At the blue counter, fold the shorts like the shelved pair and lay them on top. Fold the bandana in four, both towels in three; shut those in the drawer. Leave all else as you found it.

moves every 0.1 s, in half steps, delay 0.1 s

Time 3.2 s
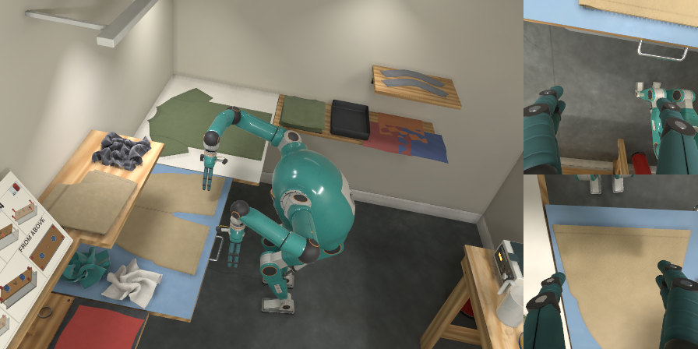C540 R484868663499600499494499400126t500425646i512574647m488574647e506822733 L520863548500600500505500600126t500575645i512426647m488426647e587825522

hold
R500496500 L500496500
R500488500e496506498 L500488500e494506495
R500476500e496504495 L500478500e490506493
R500468500e498494495 L500470500e491494495
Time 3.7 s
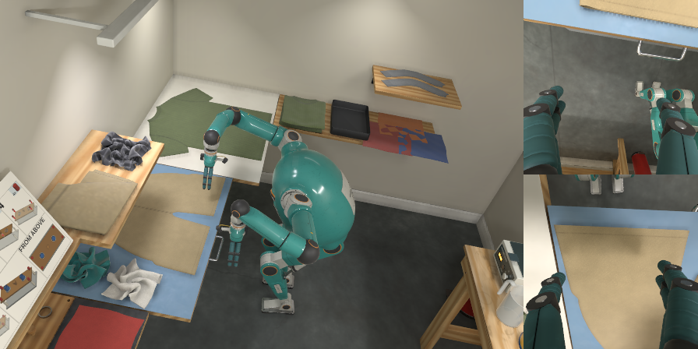C540 R483865663499600499494499400126t500425646i512574647m488574647e505823733 L520861548500600500505500600126t500575645i512426647m488426647e586826521

R502460501e499488493 L502460501500500500500e488490496
R501450498499500502500e502480492 L500452500e487486495
R501456498e503474495 L500456500e490478497
R500462500e503472495 L500462500500500500500e495474497
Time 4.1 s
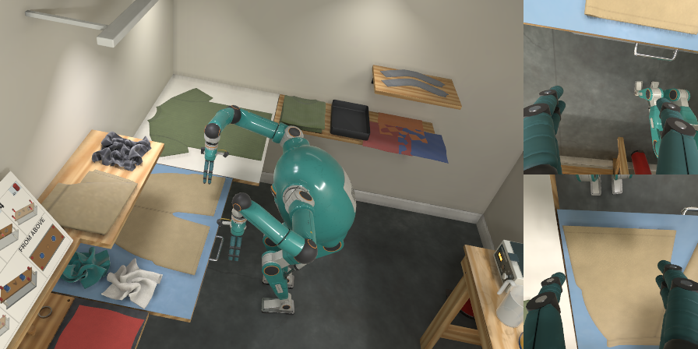C540 R484855663499600499494499400126t500425646i512574647m488574647e506818731 L520851548500600500505500600126t500575645i512426647m488426647e584822521

R500460500e504470493 L500460500e496470498
R500458500e505468494 L500460500e498466499
R500460500502500501500e505468494 L500460500e498468499
R500464500e505468496 L499464502e498468499
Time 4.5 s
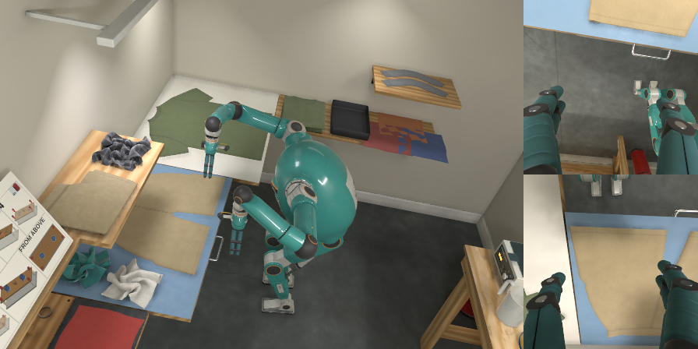C540 R484847663499600499494499400126t500425646i512574647m488574647e507813730 L520843548499600500505500600126t500575645i512426647m488426647e583817521

R500460500e506468497 L500462500501500503500e500466500
R500458500e508466497 L500460500e503464499
R500456500499500502500e509462496 L500458500e500460500
R500458500e511460497 L500460500e502456501
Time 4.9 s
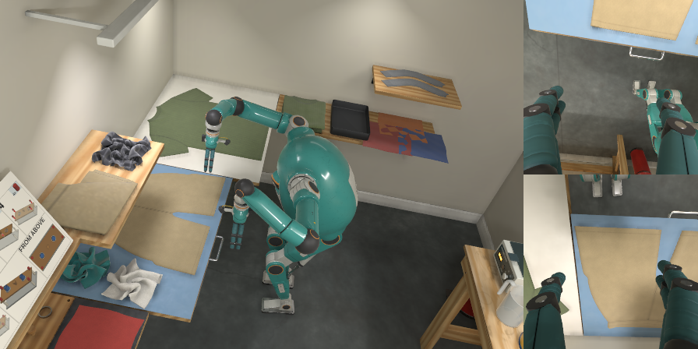C540 R484838663498600500494500400126t500425646i512574647m488574647e508806729 L520834548498600500505500600126t500575645i512426647m488426647e583810520

R503458499e512460495 L502458501e502454501
R503458499e514458494 L502456501e504452500
R500454500e517454493 L500454500e508446502
R500458500e517456493 L500458500e510444503
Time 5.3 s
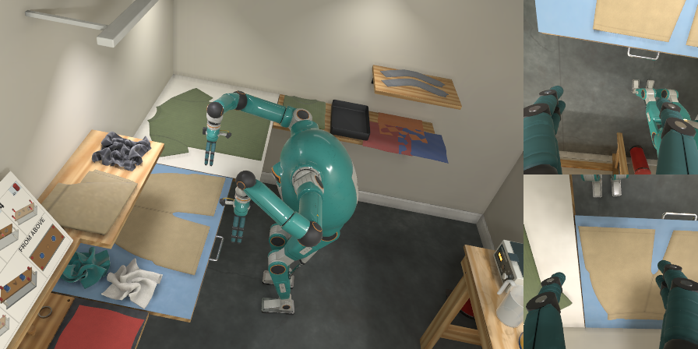C540 R484828663497600499494499400126t500425646i512574647m488574647e511797728 L520825548498600500505500600126t500575645i512426647m488426647e583800520

R500462500e518462491 L502462501e511450501
R500460500e523462491 L502462501e512446502
R501458498e526458489 L499458502e513436505
R500468500e529464488 L500464500e517432507
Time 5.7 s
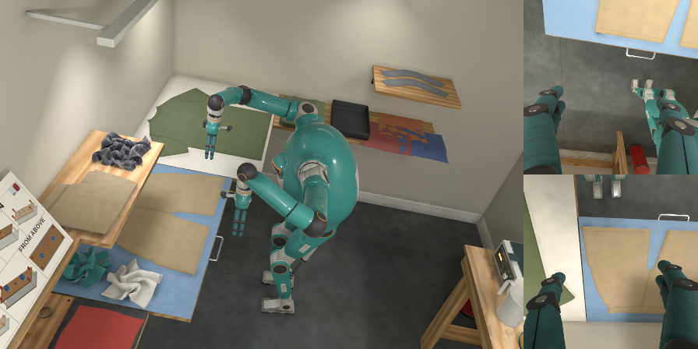C540 R484819663497600499494499400126t500425646i512574647m488574647e515787727 L520816548498600500505500600126t500575645i512426647m488426647e585788521

R500478500e531470484 L498474499e520426510
R497486501501500498500e534476482 L496484500501500498500e519420515
R497500501499500497500e522496484 Le511442513
R496510500499500497500e506512492 L497502501499500497500
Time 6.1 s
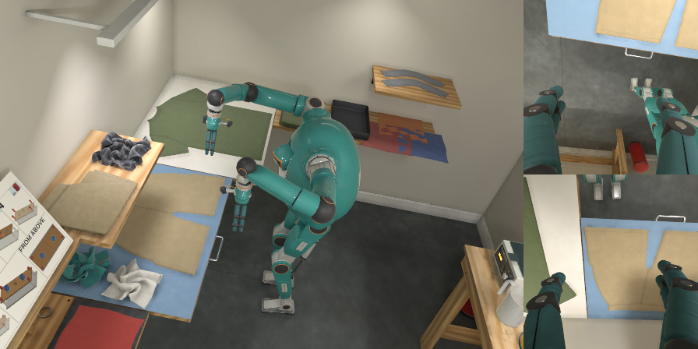C540 R484814663498600500494500400126t500425646i512574647m488574647e522780723 L520810548499600500505500600126t500575645i512426647m488426647e589771523

hold
hold
hold
hold
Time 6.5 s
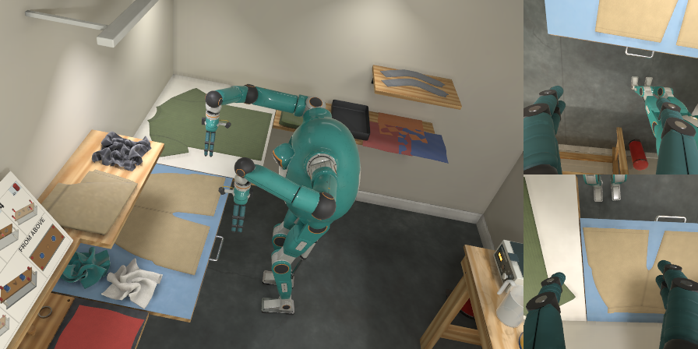C540 R483816663500600499495499400126t500425646i512574647m488574647e522782722 L520811548501600500505500600126t500575645i512426647m488426647e589768524

L487482500501502507500
L470466500502502514500
L456450502501502519500
L445438501501502523500
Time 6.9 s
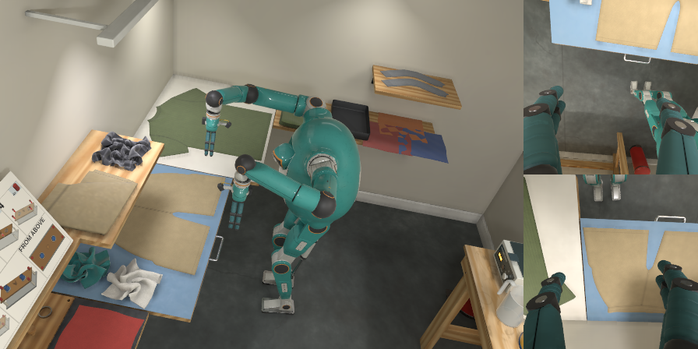C540 R483816663500600499495499400126t500425646i512574647m488574647e522782722 L515807548494600501506500600126t500575645i512426647m488426647e588766525

L440430503501502528500
L440430503503502529500
L438432502503502529500
L438432502501502528500
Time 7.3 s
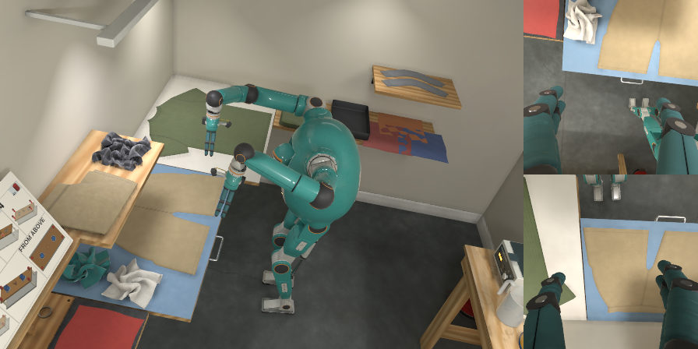C540 R483816663499600499495499400126t500425646i512574647m488574647e522782722 L502792549475597503508499600126t500575645i512426647m488426647e586760529

L438432502501502528500
L438434502502502530500
L434440502502502530500
L429444501502502530500
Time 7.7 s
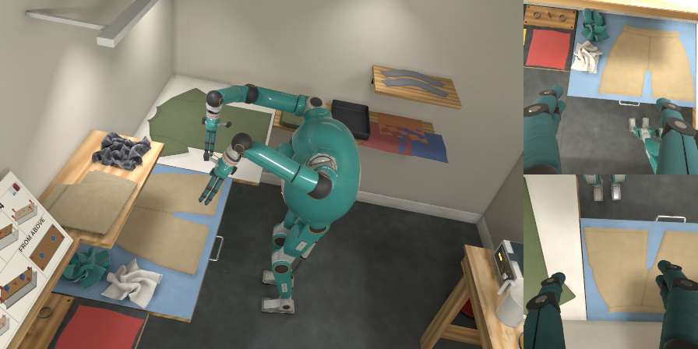C540 R483816663499600499495499400126t500425646i512574647m488574647e522782722 L487777549455589505510500600126t500575645i512426647m488426647e583753533

L425452501504502531500
L422458502504502531500
L419466500503502533500
L416472501503502533500
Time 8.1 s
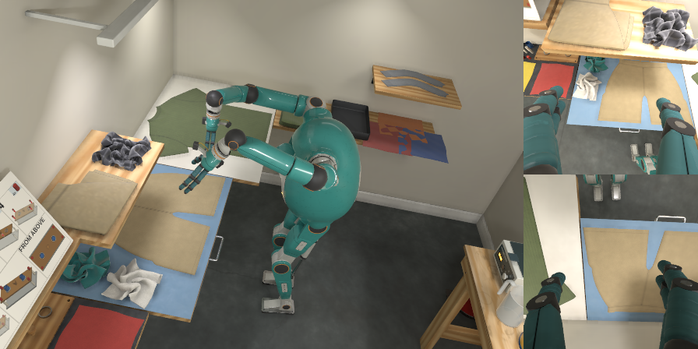C540 R483816663499600499495499400126t500425646i512574647m488574647e522782722 L467766550434575508512500599126t500575645i512426647m488426647e577748540

L414474500505500534500
L413476502505500534500
L413476502505502534500
L416478501504502531500
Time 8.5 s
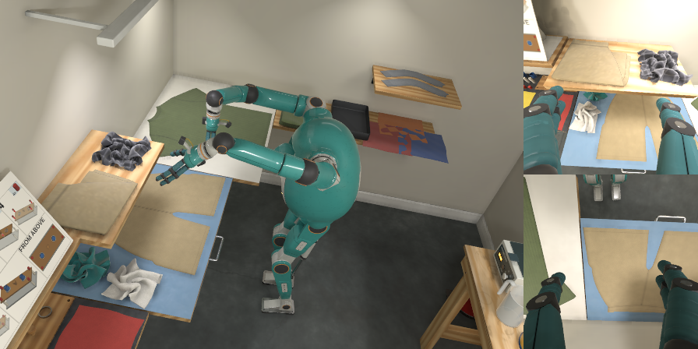C540 R483815663499600499495499400126t500425646i512574647m488574647e522782722 L450761550420559511513500599126t500575645i512426647m488426647e571747543

L432482501504500527500
L450488501502500522500
L475492500
hold
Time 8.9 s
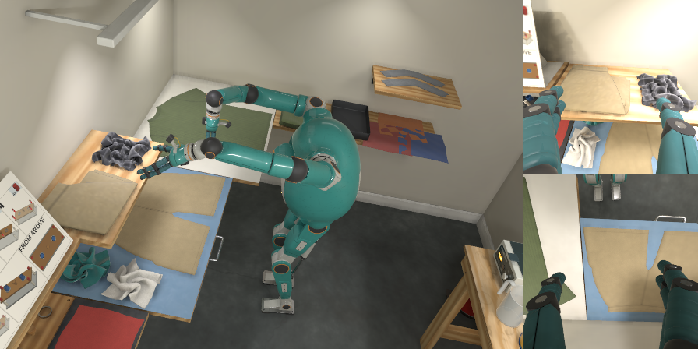C540 R483815663499600499495499400126t500425646i512574647m488574647e522782722 L436758551411544512514500599126t500575645i512426647m488426647e562749548

L501498498
hold
hold
hold
hold
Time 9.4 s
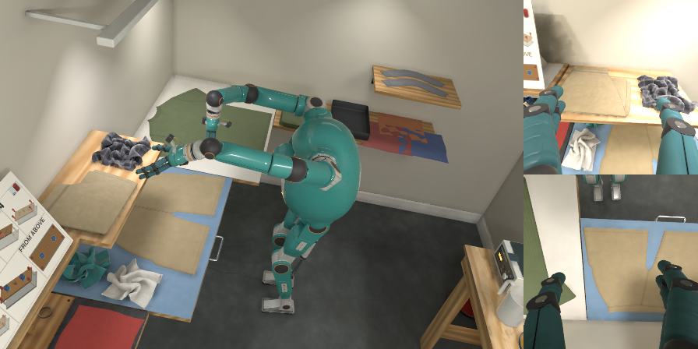C540 R483815663499600499495499400126t500425646i512574647m488574647e522782722 L436758551411543512514500599126t500575645i512426647m488426647e561750548

hold
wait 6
R505504507t500504500i500496500m500496500 L513510509t500496500i500504500m500504500
R510508514500498500500t500512500i500488500m500488500e501498523 L530524520499500497500t500488500i500512500m500512500
R517510524500496500500e504492536 L549538532499498493500t500488500i500512500m500512500
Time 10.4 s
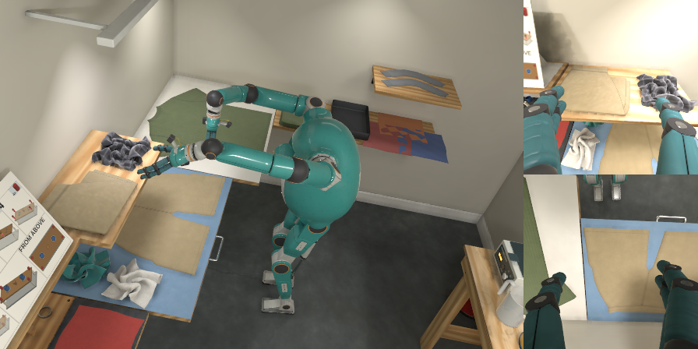C540 R485816664499600499495499400121t500430646i512568647m488568647e522782724 L439760552411544512514501599122t500570646i512431647m488431647e565749546

R520512531500494500500t500510499i500490499m500490499e506488544 L560546540500498491500t500490500i500511500m500511500e553496467
R523516534501494498500t500507499i500489499m500489499e509488548 L565552543500498491500t500493500i500511500m500511500
R522516532501496498500t500506500i500489500m500489500e510486546 L565554543500498491500t500495500i500511500m500511500
R522514532500496500500t500506500i500488500m500488500e511486544 L565552543500500491500t500495500i500511500m500511500
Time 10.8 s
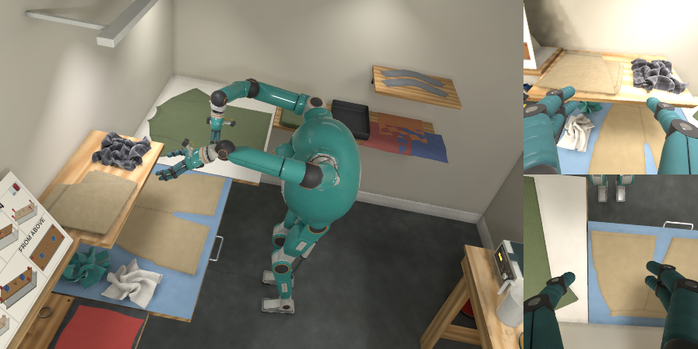C540 R489819671500600500499500400095t500442645i512554646m488554646e524779734 L453771561414549510512500599095t500559646i512446647m488446647e577749539

R522516532500494500500t500506500i500487500m500487500e511494544 L563554544498500490500t500494500i500511500m500511500
R522516532501494498500t500508500i500488500m500488500 L557558546498498490500t500492500i500511500m500511500
R522516532501496498500t500508500i500495500m500495500 L549564548500498491500t500492500i500510500m500510500
R520514531500496500500t500509500i500495500m500495500 L539566550499498493500t500491500i500505500m500505500
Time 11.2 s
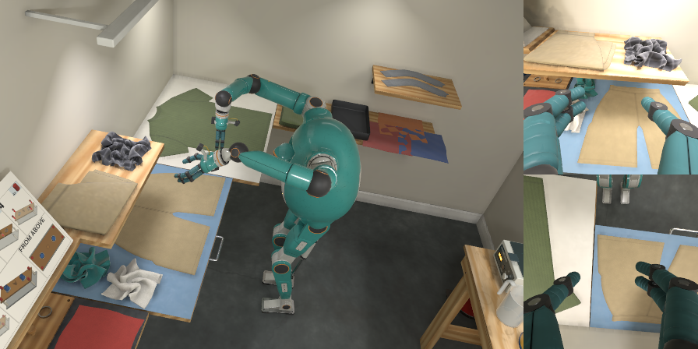C540 R493823677500600500503500400076t500449645i512541646m488541646e526779741 L465782570416554509511500599077t500552646i512457647m488457647e582752535

R519514528500494500500t500509500 L531570552499498493500t500491500i500503500m500503500
R519514528501494498500t500498500i500499500m500499500 L526572554501498494500t500491500
R519514528501496498500t500505500i500493500m500493500 L521574556501498494500t500498499i500506499m500506499
R518514525498496499500t500503500i500499500m500499500 L516574556500498496500t500499500i500501500m500501500
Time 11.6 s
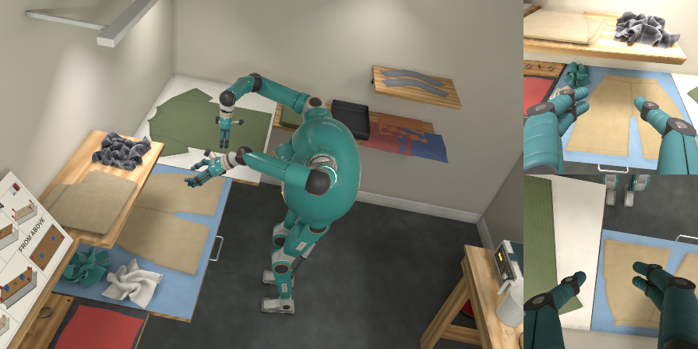C540 R498826684500600500506500400067t500455646i512539646m488539646e528781749 L471797581419558507509500600063t500541646i512461647m488461647e581751535

R518514525498494499500t500505500 L514574555500498496500t500494499i500504499m500504499
R518512525500494500500t500503500i500499500m500499500 L512576554500498496500t500497500i500498500m500498500
R518512525500496500500i500501500m500501500 L512576554500498496500t500499500
R518514523500496500500i500501500m500501500e510504516 L512574554500498496500e441512530
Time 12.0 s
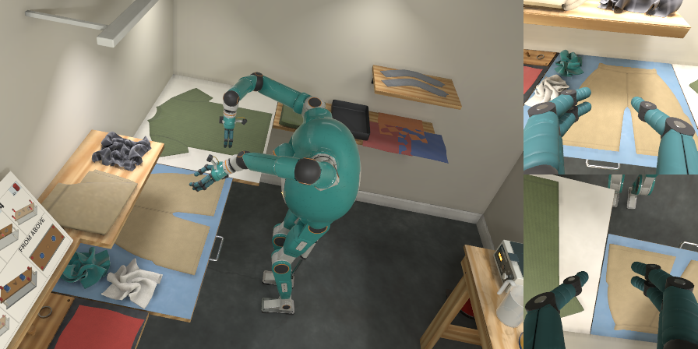C540 R502829690500600500511500401059t500460646i512536647m488536647e532783757 L475816595421561506507500600058t500538645i512463646m488463646e569746545

R519514524500496500500e514504525 L512574554500498496500e439524527
R518514525500494500500 L512574554500498496500e436522536
R518512525 L513572552500498496500e438528537
R514510521501496498500 L509558543e449532528
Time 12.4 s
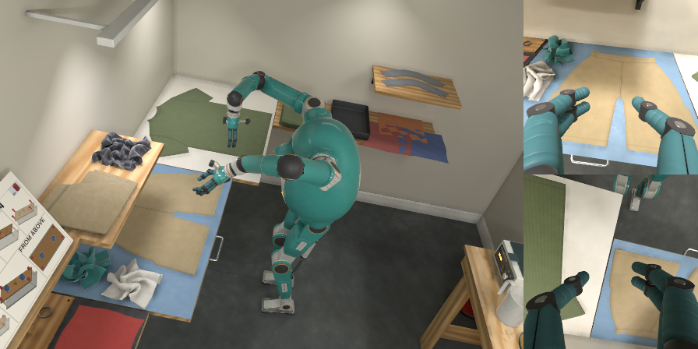C540 R506832695500600500514500401060t500460646i512537646m488537646e534784762 L477831606423563505506500600060t500539646i512462646m488462646e558750551

R510506512 L507542531e463540510
R506506505 L504524513501500498500e482526500
Le496508498
R500498500 L500496500500500500500
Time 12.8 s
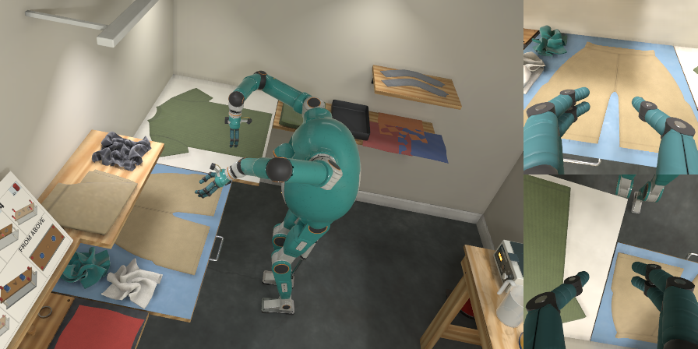C540 R508833697500600500515500401060t500460646i512537646m488537646e536785765 L479839611423564504505500600060t500539646i512462646m488462646e550757554

hold
R500504500 L500504500
R498518499499500497500e490530502 L498520499499500497500e488512501
R498538499e475564505 L498542499500500496500e473524500
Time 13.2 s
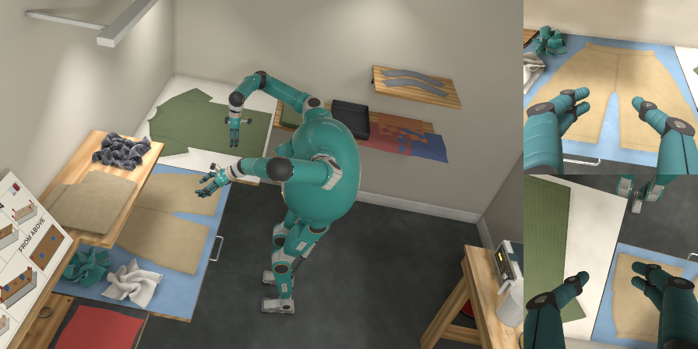C540 R508834697500600500515500401060t500460646i512537646m488537646e536785765 L479839611423564504505500600060t500539646i512462646m488462646e550756554

R499556502500500496500e465588507 L499558502500500496500e464538499
R498554504e467586507 L499556502e467542499
R500540500e472572506 L500540500e479540493
R501534498e474564502 L503534499e485540490
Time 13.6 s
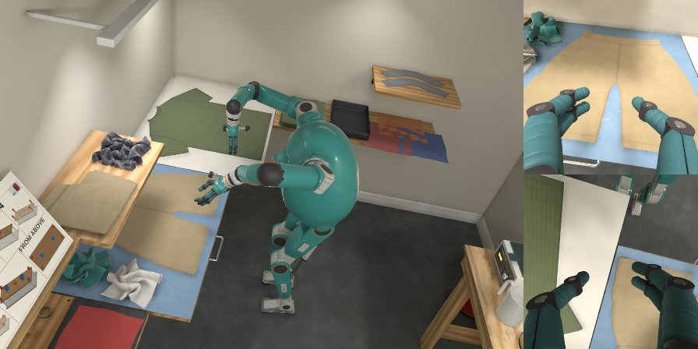C540 R508847697503600500515500401060t500460646i512537646m488537646e529806766 L479853611425566504505500600060t500539646i512462646m488462646e542766554

R501532498e477560501 L500530500e489540492
R500530500501500503500e479556501 L500528500501500503500e491540491
R499524502e482552500 L500524500500500504500e496534491
R500514500501500503500e481544497 L500512500e502528492
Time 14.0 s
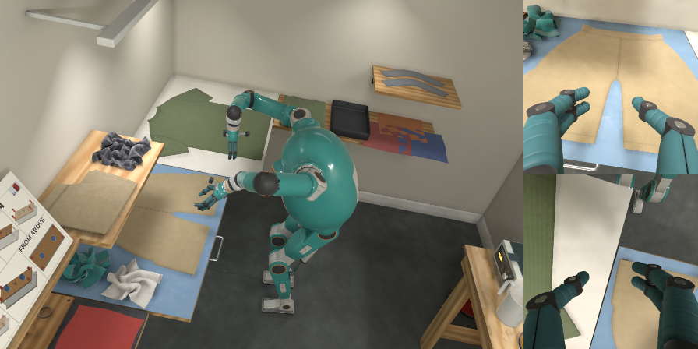C540 R508853697501600500515500401060t500460646i512537646m488537646e525816766 L479859611424565504505500600060t500539646i512462646m488462646e540773552

R502502501501500503500e487524495 L500500500e507514495
L500494500499500502500e505500498
hold
hold
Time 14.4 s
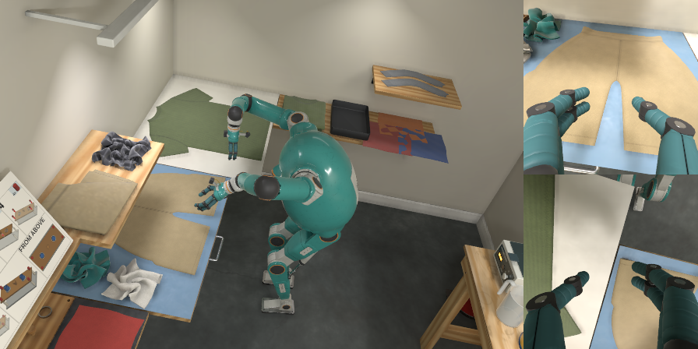C540 R508853697500600500515500401060t500460646i512537646m488537646e522821765 L479858611423564504506500600060t500539646i512462646m488462646e542776551

hold
hold
B500501499
B500504498
B500506498
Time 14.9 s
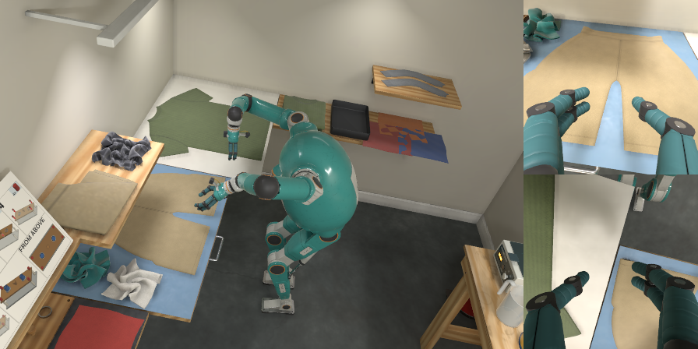C540 R508854697500600500515500401060t500460646i512537646m488537646e523821765 L479859611423564504506500600060t500539646i512462646m488462646e541776551

R499500497 B500509497
B500511495
B501513494
B501516493
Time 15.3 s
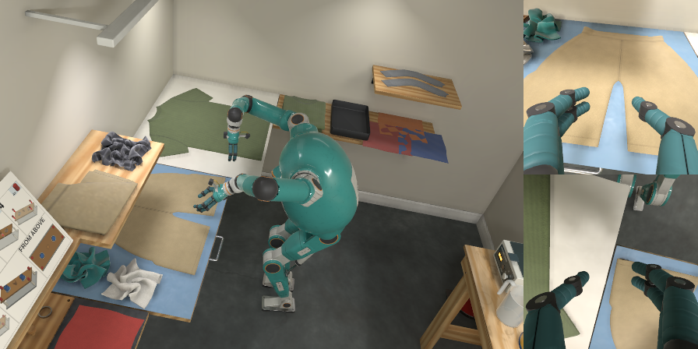C540 R508854694500600500514500401060t500460646i512537646m488537646e524821761 L478859608423564505507500600060t500539646i512462646m488462646e539776547

B500518492
B500520492
B501522491
B501524490
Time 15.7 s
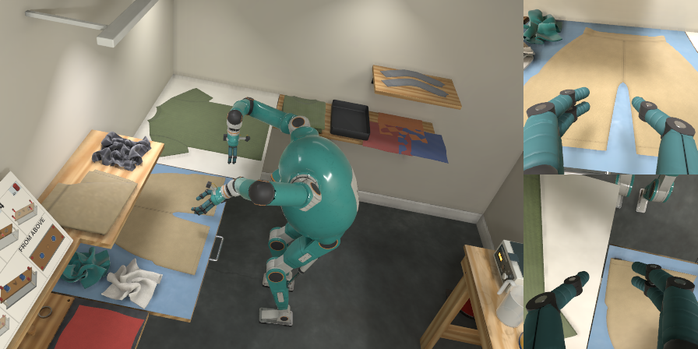C540 R508854689500600500512500401060t500460646i512537646m488537646e525821757 L476859604424564507509500600060t500539646i512462646m488462646e537776542

B501526489
B501528488
B501529487
B501531486
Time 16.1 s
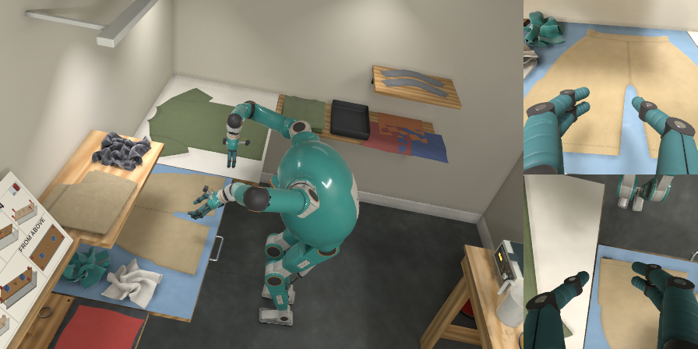C540 R508854681500600500509500400060t500460646i512537646m488537646e527821748 L473859597424564509512500599060t500539646i512462646m488462646e532776533

B501532486
B501534486
B501535485
B501536484
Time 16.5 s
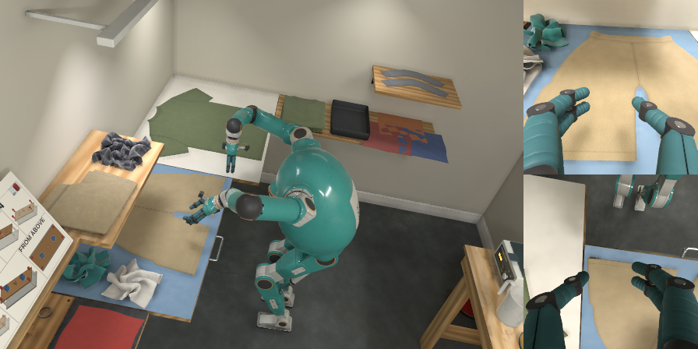C540 R508854671500600500504500400060t500460646i512537646m488537646e530821737 L469859589424564512517500599060t500539646i512462646m488462646e525776523

B502537484
B502538484
B501539483
B501539483
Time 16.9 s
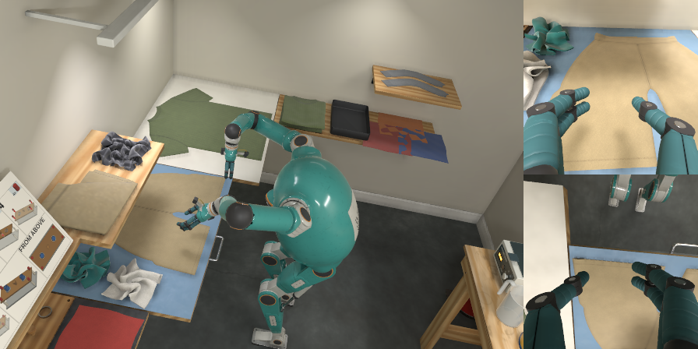C540 R507854660500600500499500400060t500460646i512537646m488537646e532821725 L465859580425564516521500598060t500539646i512462646m488462646e517776511

B502540483
B502540483
B501540483
B501540483
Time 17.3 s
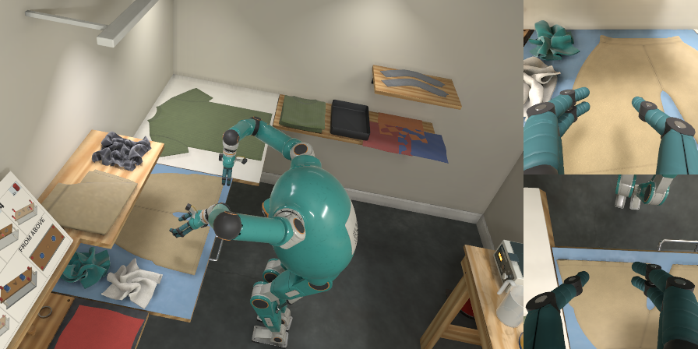C540 R505854648500600500494500400060t500460646i512537646m488537646e534821711 L459859570426564520526500596060t500539646i512462646m488462646e507776498

B501539483
B502539483
B502539483
B502538484
